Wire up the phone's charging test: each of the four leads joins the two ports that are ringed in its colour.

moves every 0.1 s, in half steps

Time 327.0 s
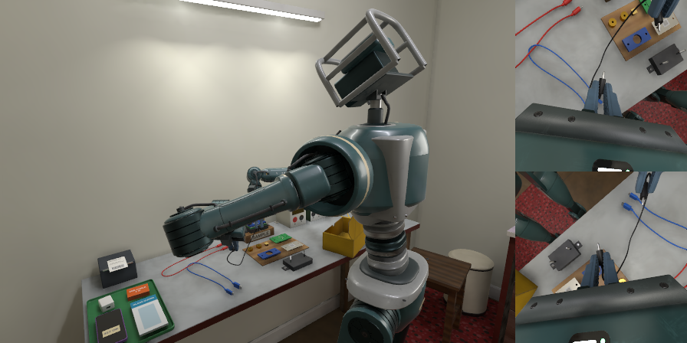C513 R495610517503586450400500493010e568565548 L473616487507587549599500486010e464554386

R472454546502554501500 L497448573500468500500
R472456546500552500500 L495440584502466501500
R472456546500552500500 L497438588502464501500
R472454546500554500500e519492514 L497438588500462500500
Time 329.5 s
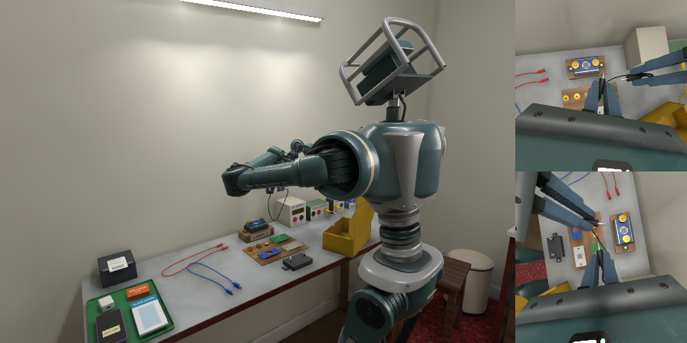C513 R524589573458586471443500582010e618558573 L511589563488586550598501522010e484549469

B497470467
B498473471
R498500499 B498477476
R497500498501500498500 B498482481
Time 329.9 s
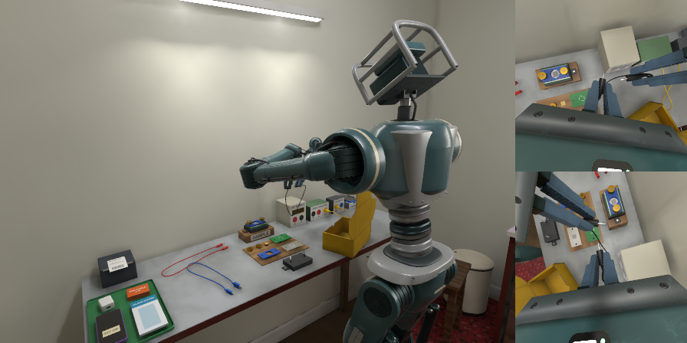C513 R545589586456586475451500587010e639558578 L531589577493586550599501513010e496549486

R498500499 B499489487
B500495494
hold
hold
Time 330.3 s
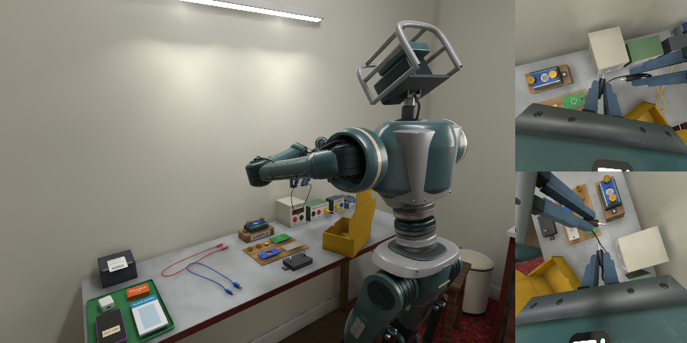C513 R550589589456587477453500588010e644557578 L536589581494586551599501510010e499549490

hold
hold
hold
hold
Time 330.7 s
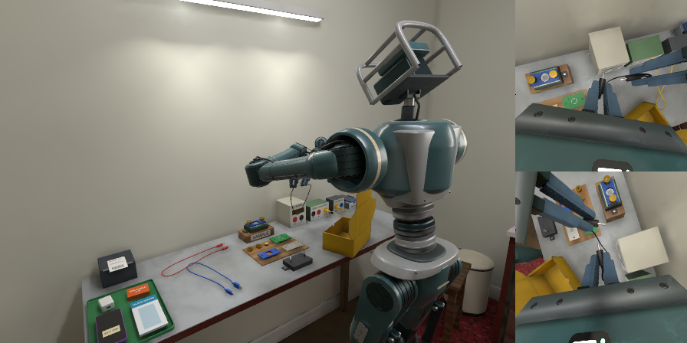C513 R550589589456587477453500588010e644557578 L536589580494586551599501510010e499549490

hold
R514502504500510500500 L506522506500494500500
R531502510500520500500 L514548511500488500500
R548504518500530500500 L524572518500482500500
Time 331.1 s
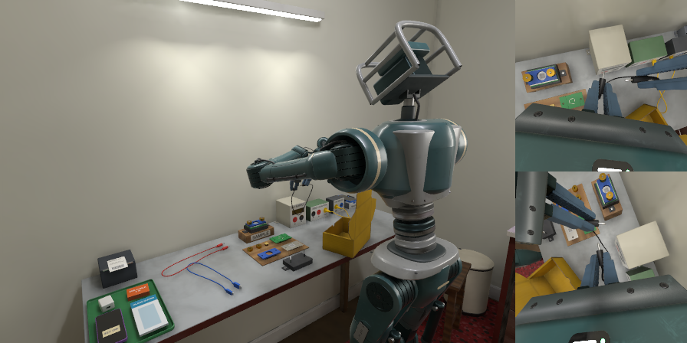C513 R553589590454587480460500592010e649558579 L537594582492586550599500515010e501552492

R558506520500538500500 L530588523500476500500
R566508522500542500500 L537598528500472500500
R570506524499546502500 L543600529500470500500
R571506525500548500500 L553598528500470500500
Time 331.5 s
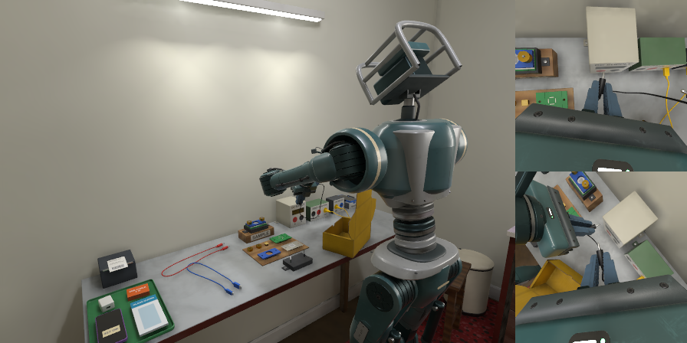C513 R567591595450586496491500600010e666560579 L545615587482586547594501534010e513563500

R571508525500546500500 L558590529501472498500
R565506521500542500500 L550584529501474498500
R555506518500536500500 L536576529500478500500
R541504514498526499500 L515560526500486500500
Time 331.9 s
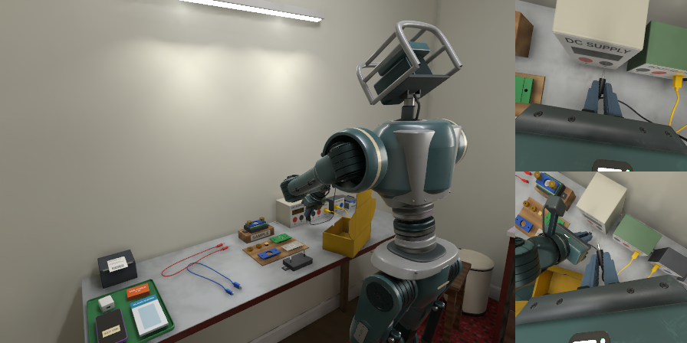C513 R581592600451586512523500597010e680560576 L555634594474587543585500552010e532571508

R529502511498518499500 L498542518500492500500e537500516
R513502506500510500500 L494522510
hold
hold
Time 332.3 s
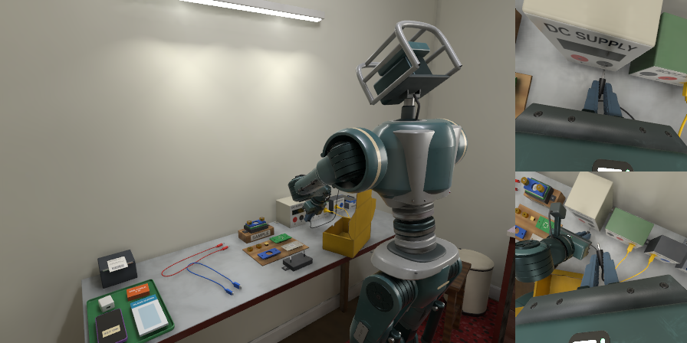C513 R585592602452587515531500595010e683560575 L555639597472587542583500555010e538571510

hold
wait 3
L497500501
L495500504
L491498506502498501500
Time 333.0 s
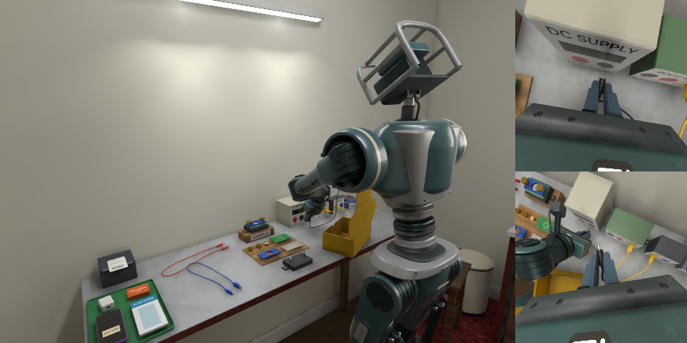C513 R585592602452587515531500595010e683560575 L554639597472587542583500555010e537571510

L493498507
L493500507
L495500508
L495500508
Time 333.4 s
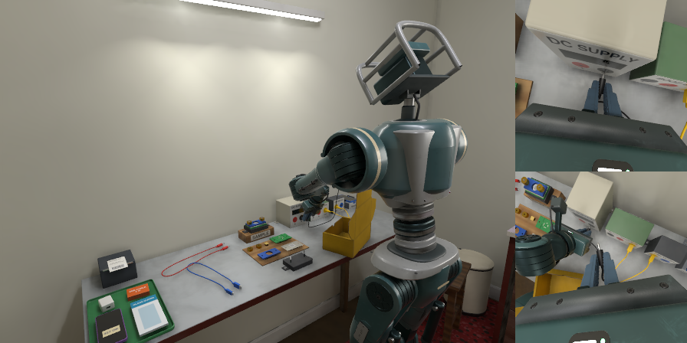C513 R585592602452587515531500595010e683560575 L553639599472586542583500556010e538571510

L495498508
L495498508
L491498511
L490498513
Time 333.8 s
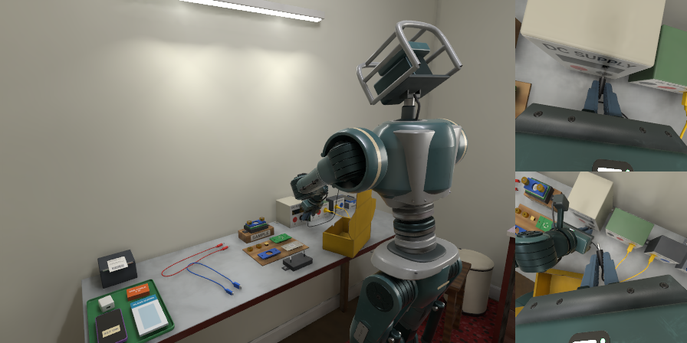C513 R585592601452587515531500595010e683560575 L552639600472587541583500556010e540570511

L490498513
L488498511
L487498513
L485498517
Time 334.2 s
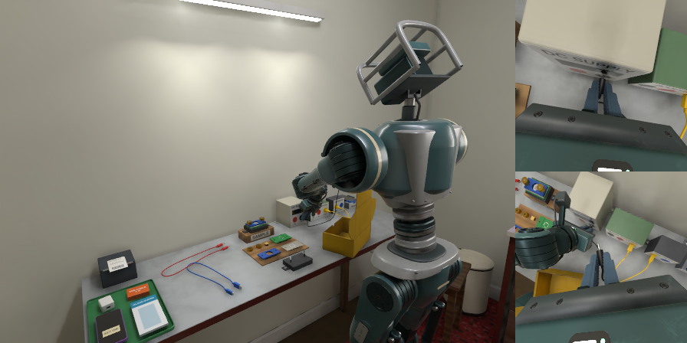C513 R585592601452586516531500595010e683560575 L552639601473587541583500556010e541570512

L483498520
L482498522
L484498518
L481498523
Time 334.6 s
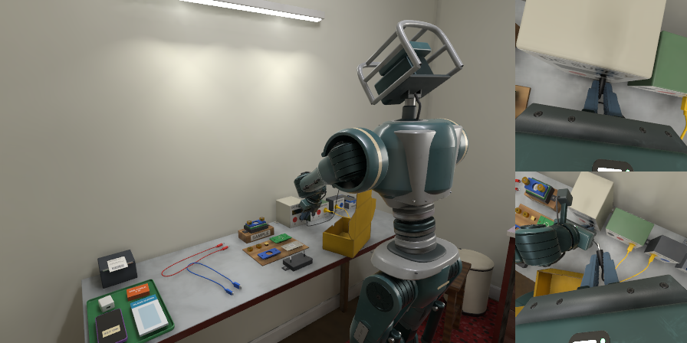C513 R585592601452586516531500595010e683560575 L551639602473587540583500556010e543569513

L479498527
L498504503500500500500
hold
hold
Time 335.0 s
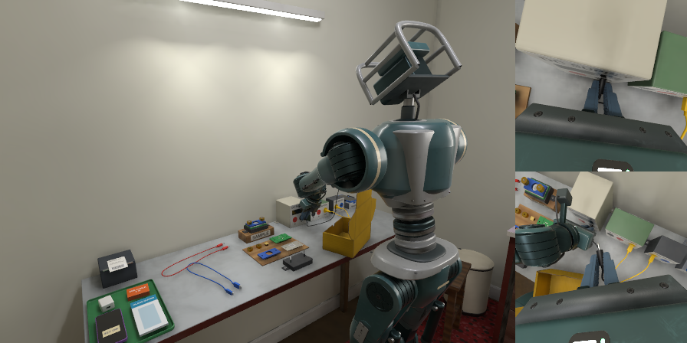C513 R585592602452587515531500595010e683560575 L551639602473588539583501556010e543569513

hold
hold
hold
hold
Re506480506
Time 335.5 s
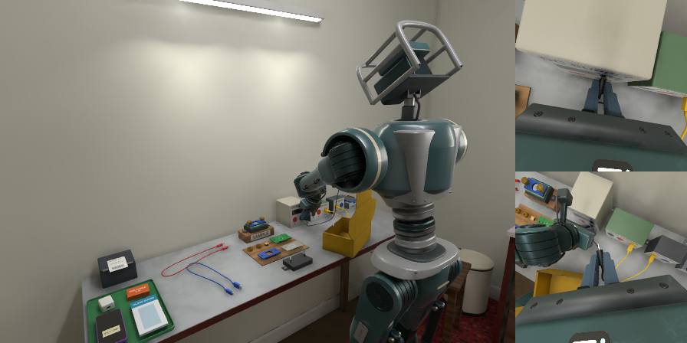C513 R585592601452587515531500595010e683560575 L551640602473588539583501556010e543569513

Re508464510
Re508458510
Re508456510
Re506458509
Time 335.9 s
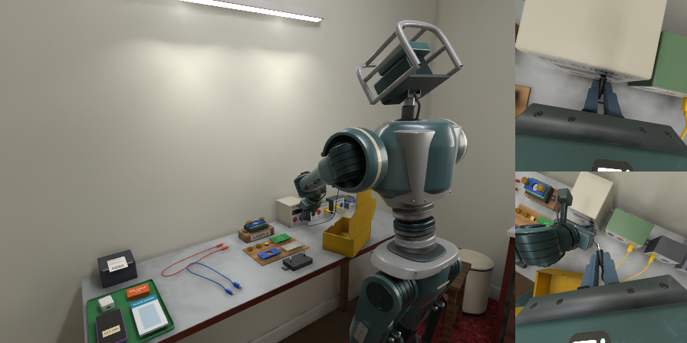C513 R585592601452587516531500595010e685551577 L551640602473588539583501556010e543569513

R501500503e506464506
R501500503e504466505
Re502476504
hold
